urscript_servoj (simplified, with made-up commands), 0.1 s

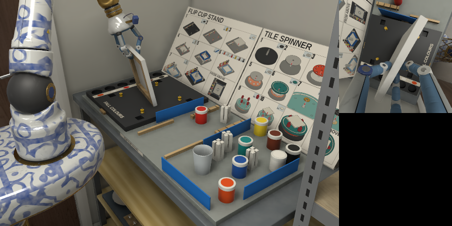R joints -47 24 -8 94 -19 63 -117, 473 247 206, 23 -27 -94, -94 19 -28, 19, tips 0 -18 146, 14 9 145, -15 10 145. Torso joints 572. Base. Camera -85 -847 644, 47 73 -49, 83 -56 -3
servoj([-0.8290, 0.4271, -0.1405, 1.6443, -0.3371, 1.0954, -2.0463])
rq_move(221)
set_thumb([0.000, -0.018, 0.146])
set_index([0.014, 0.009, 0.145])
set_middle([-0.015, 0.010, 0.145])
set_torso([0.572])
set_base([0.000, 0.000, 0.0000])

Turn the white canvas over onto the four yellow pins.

servoj([-0.8295, 0.4261, -0.1396, 1.6465, -0.3372, 1.0956, -2.0447])
rq_move(255)
set_thumb([0.000, 0.004, 0.133])
set_index([-0.008, -0.005, 0.129])
set_middle([0.008, -0.005, 0.128])
set_base([0.000, 0.000, -0.0002])
